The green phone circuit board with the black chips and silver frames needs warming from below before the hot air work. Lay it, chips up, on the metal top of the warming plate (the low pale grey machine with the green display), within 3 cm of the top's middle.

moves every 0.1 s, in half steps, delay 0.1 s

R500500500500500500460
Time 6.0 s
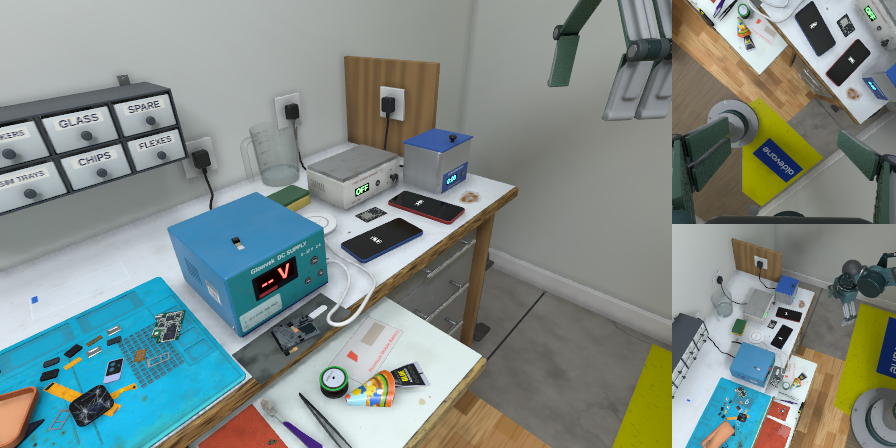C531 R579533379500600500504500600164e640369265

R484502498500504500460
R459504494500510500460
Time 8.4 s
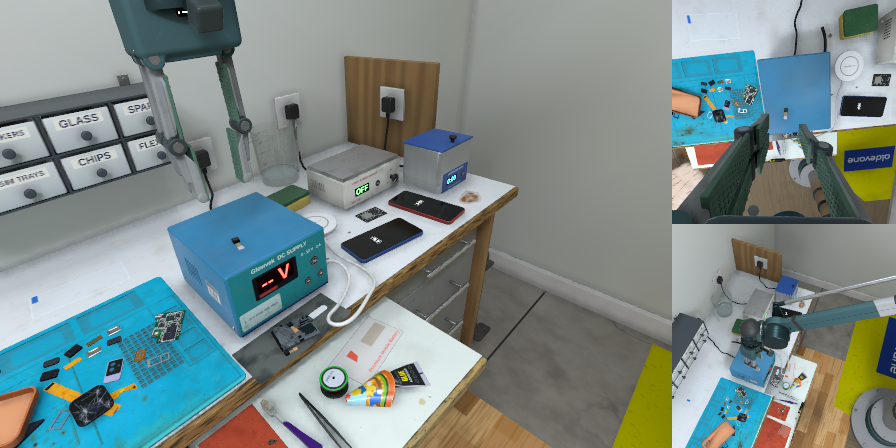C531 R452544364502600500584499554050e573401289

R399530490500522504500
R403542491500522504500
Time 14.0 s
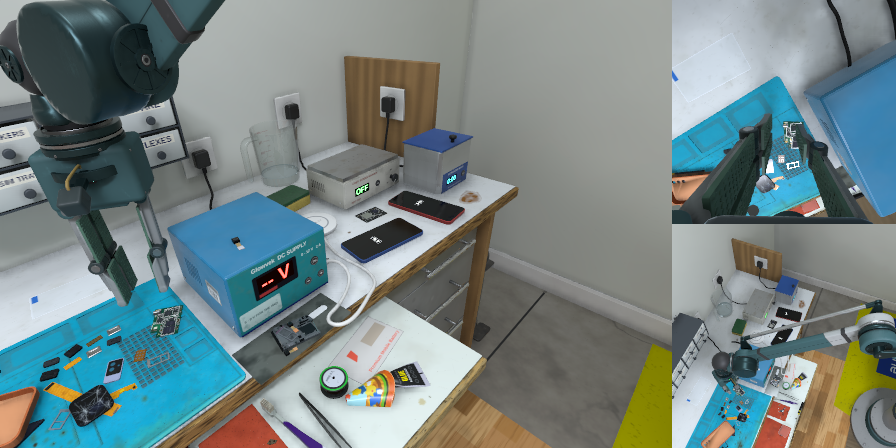C531 R420584364500600500598500520040e544436298

hold
R500508500500500500481
R502524502
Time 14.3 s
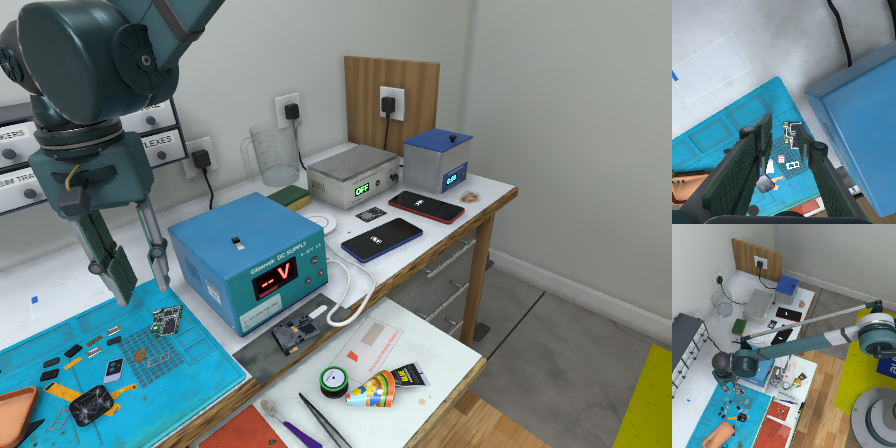C531 R420585364500600500598500520040e544436298

R502536504
R502536504
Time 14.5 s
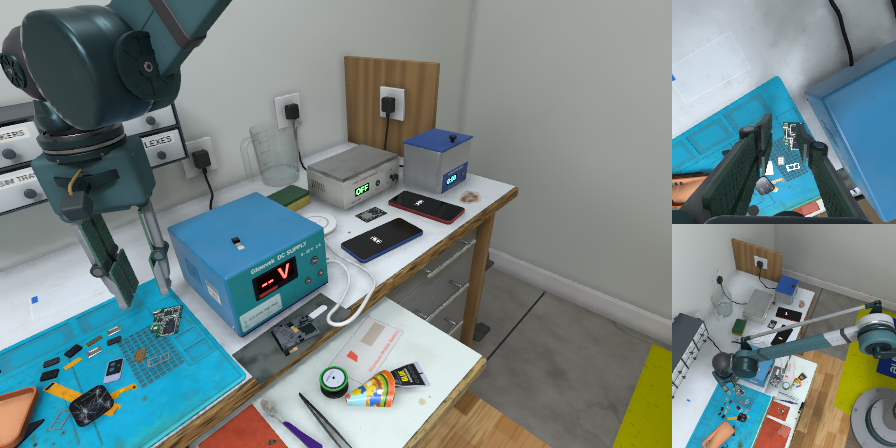C531 R421588365500600500598500520040e543438299

R502530502
R502524500
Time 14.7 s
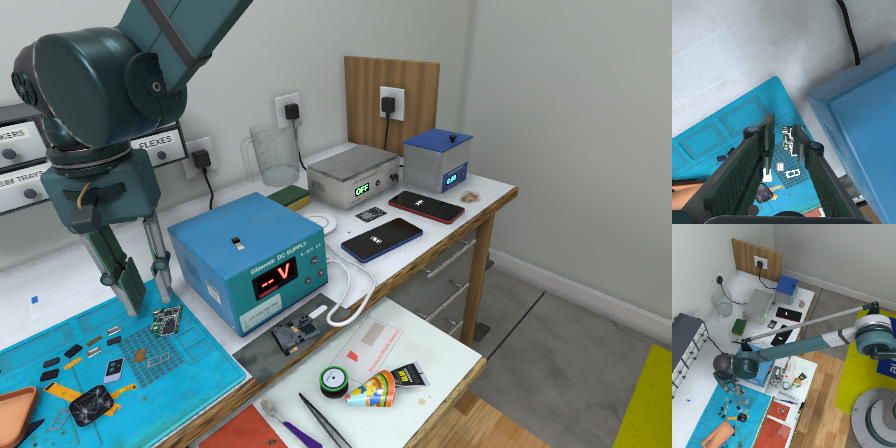C531 R421592365500600500598500520021e542440299

R500518500
R500512500
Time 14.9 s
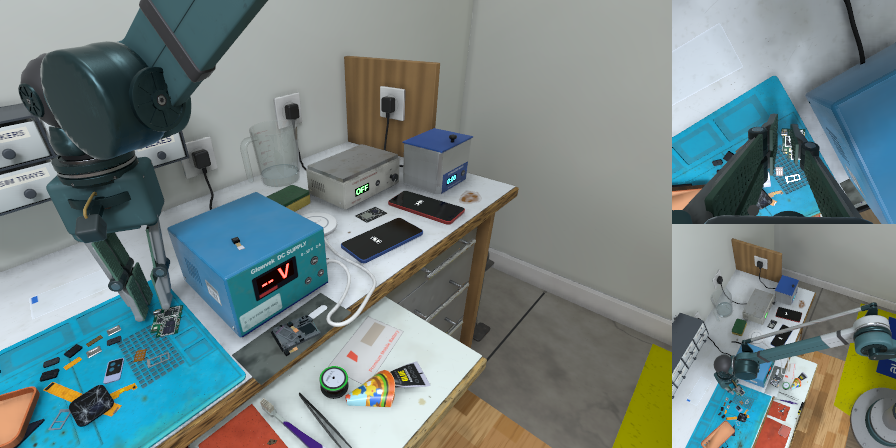C531 R421594365500600500598500520021e542441299

R500506500
R500506500500500500479
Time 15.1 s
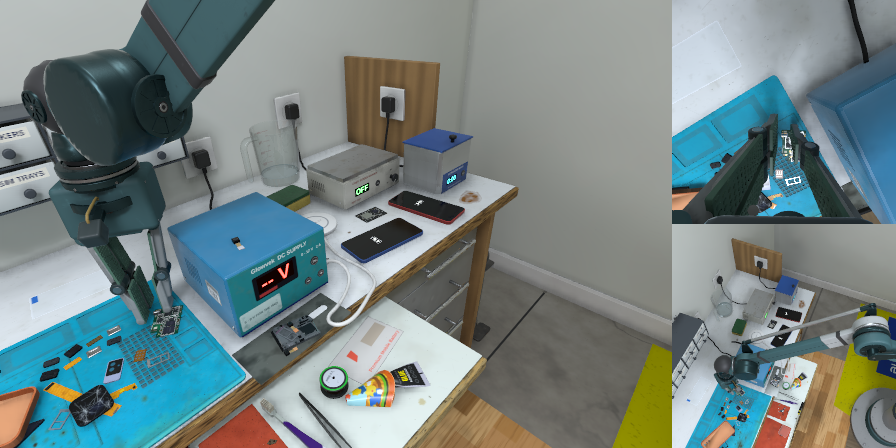C531 R421595365500600500598500520021e542441300

hold
hold
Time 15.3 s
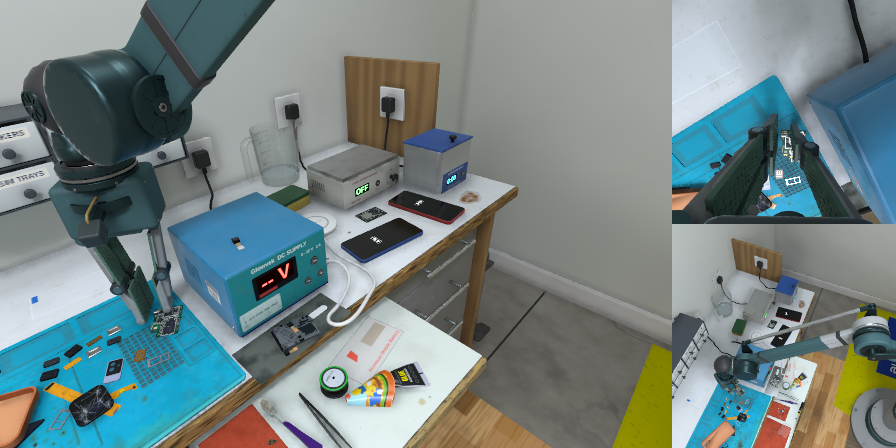C531 R421595365500600500598500520021e541441300

hold
hold
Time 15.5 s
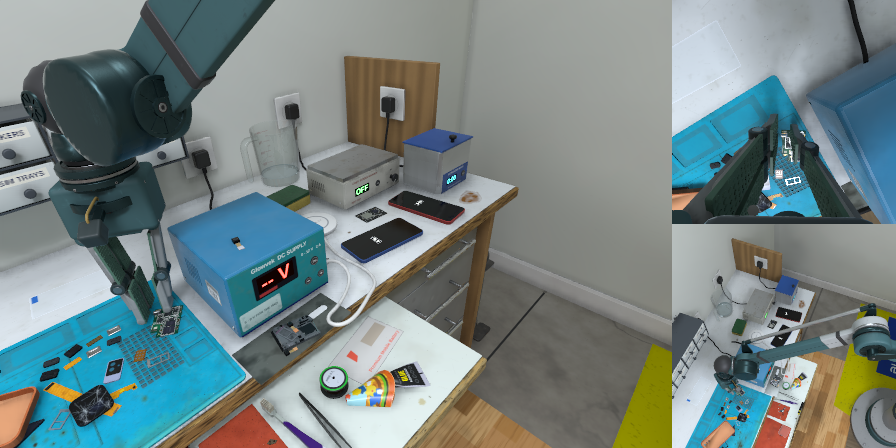C531 R421595365501600500598499520008e541442300

hold
hold
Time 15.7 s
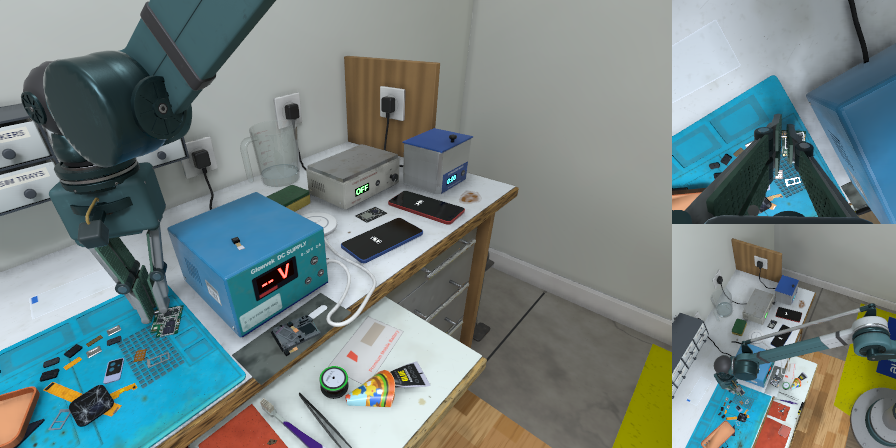C531 R421595365500600500598500520008e541442300

hold
R498484500
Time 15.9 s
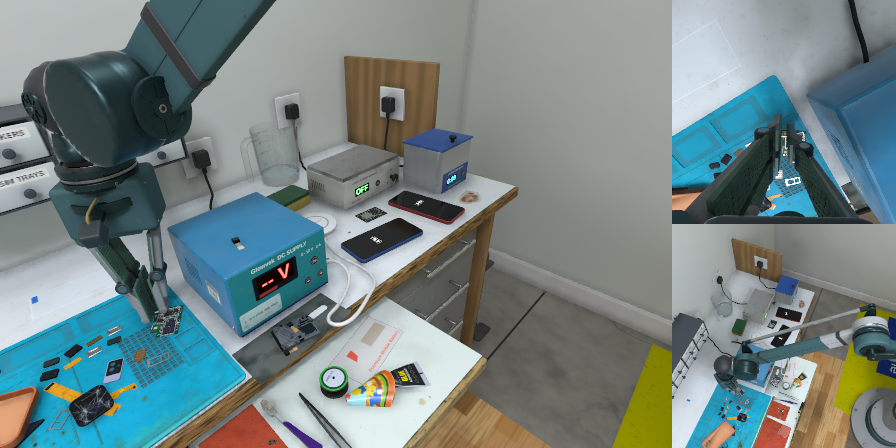C531 R421595365500600500598500520008e541442300

R498462500
R502434500
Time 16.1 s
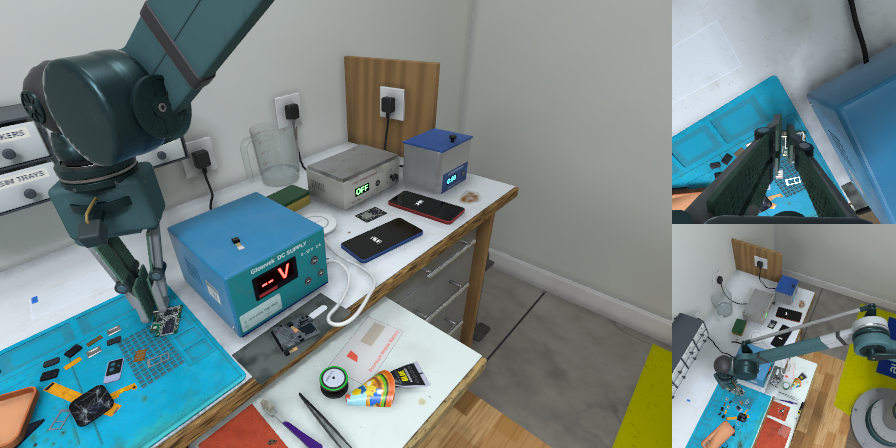C531 R421593365500600500598500520008e542439299

R500416500
R504400502
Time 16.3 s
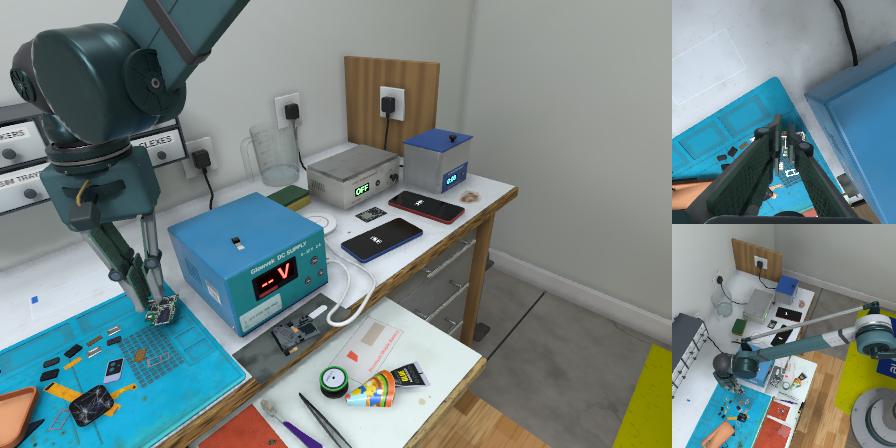C531 R421582365500600500598500520008e545434298

R507396507
R514396519
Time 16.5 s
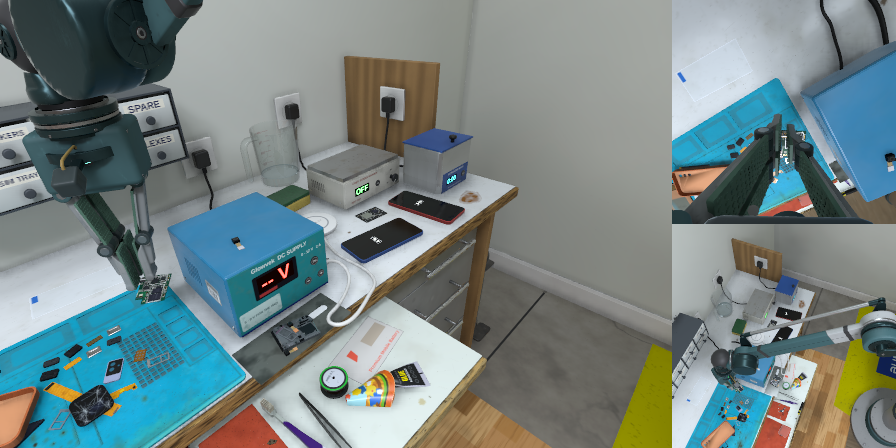C531 R421573366500600500598500520008e549429296

R521406532
R537428555
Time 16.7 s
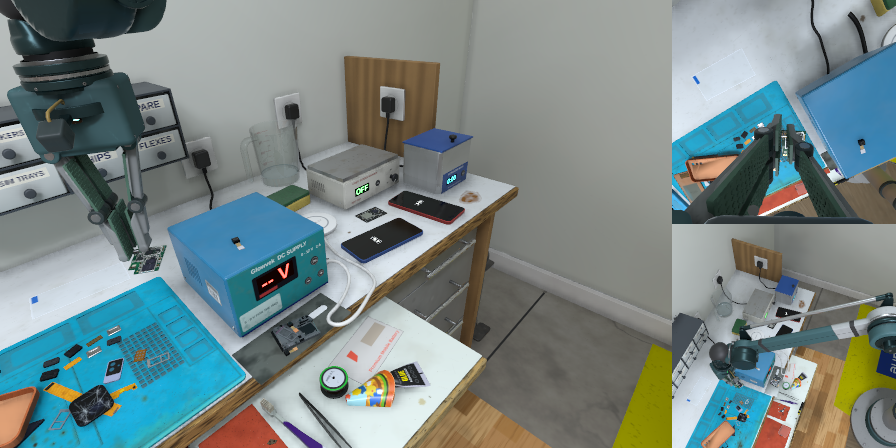C531 R423562368500600500598500520008e553424296

R551454571
R560478585
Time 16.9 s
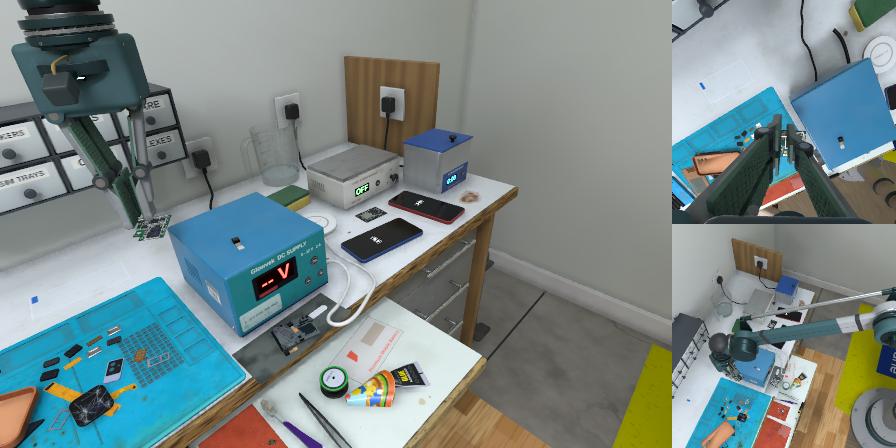C531 R428554375500600500598500520008e557421299

R563492588
R563500590
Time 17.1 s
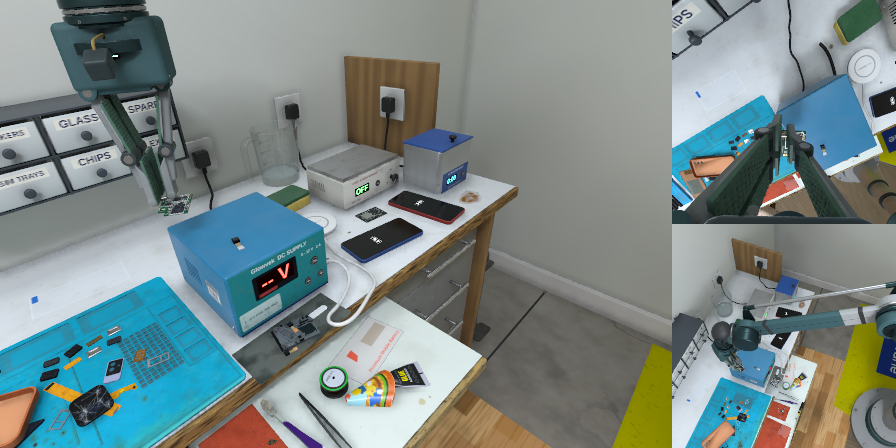C531 R435553384499600500598501520008e560420303

R563502588
R563500588
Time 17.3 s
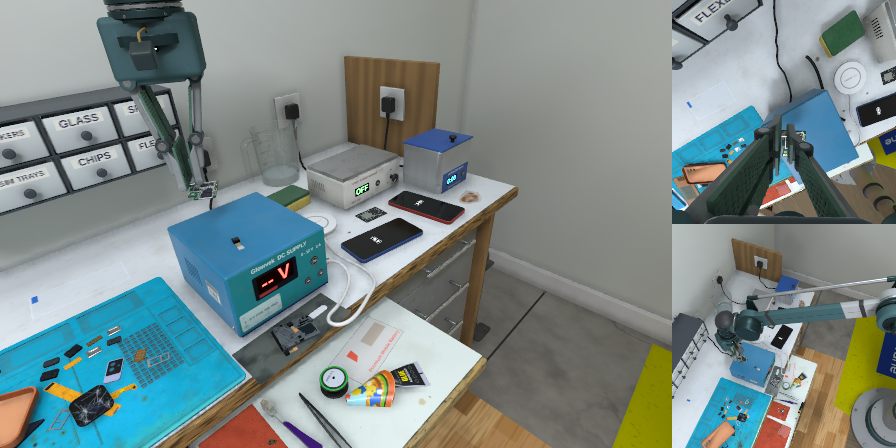C531 R444553397499600499598501520008e564420307

R563500588
R565500588
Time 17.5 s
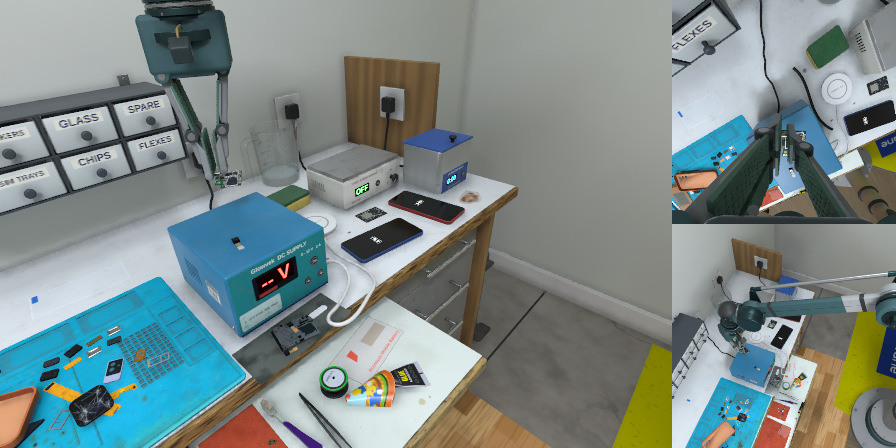C531 R449553404500600499598501520008e567420312

R563502588
R563500586
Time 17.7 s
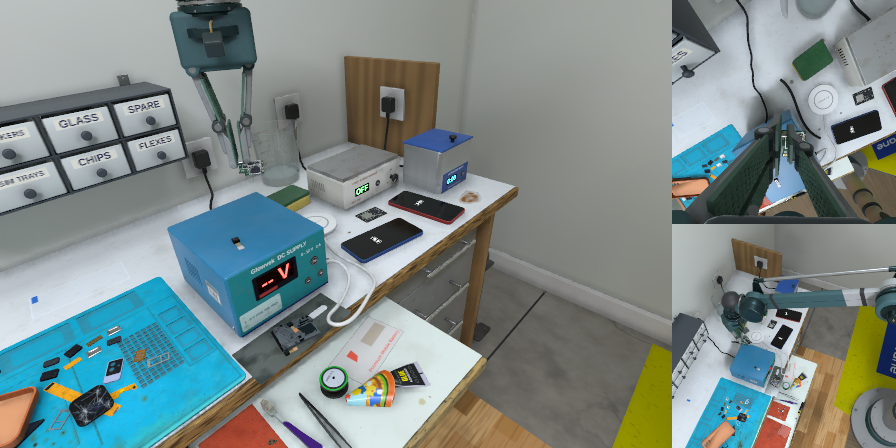C531 R457553414500600499598501520008e570421316

R563500586
R563500588
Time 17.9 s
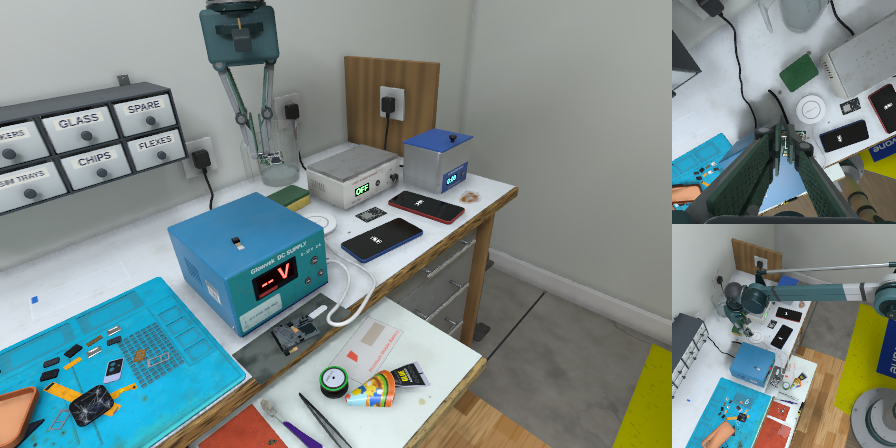C531 R464553424500600499598500520008e572423321

R563502588
R563502586
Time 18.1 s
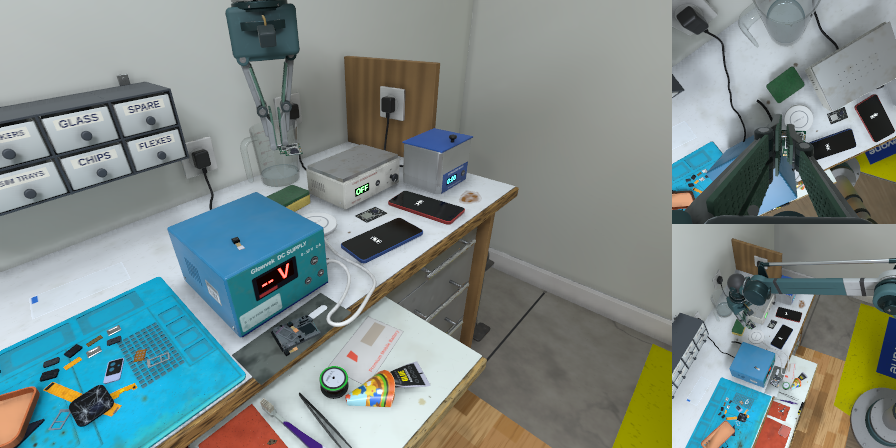C531 R471553434500600499598500520008e575425325

R563502588
R563508588
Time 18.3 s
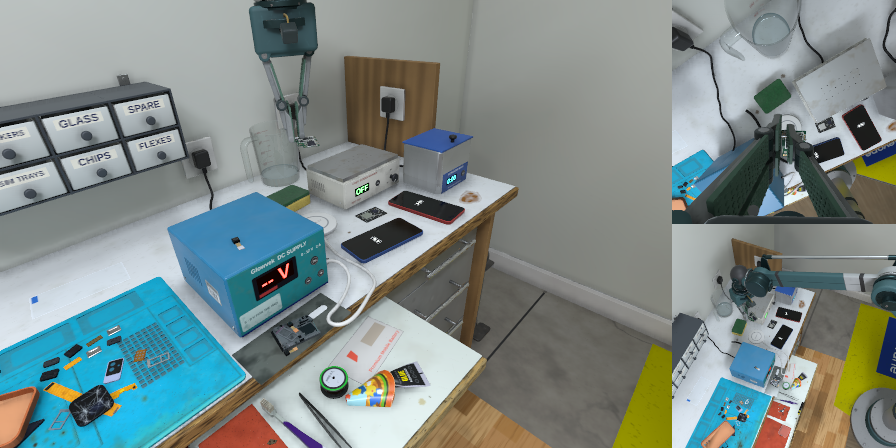C531 R478553444500600499598500520008e578427330

R561514587
R558522585
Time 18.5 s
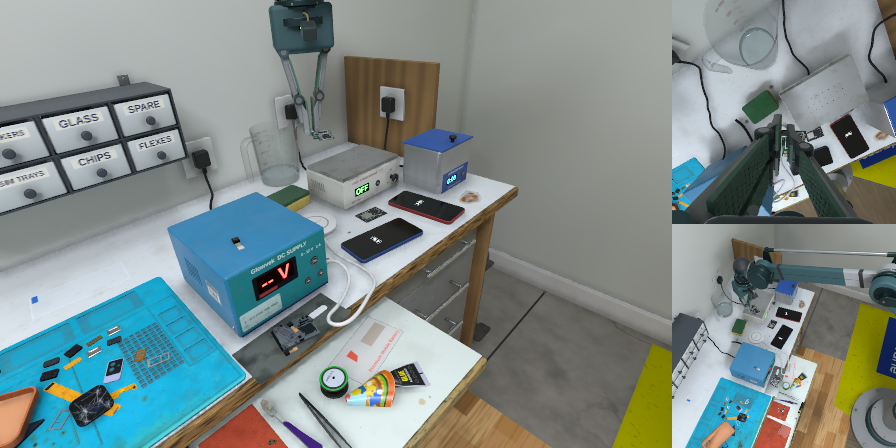C531 R485554453500600499598500520008e580431335

R558532581
R546546564
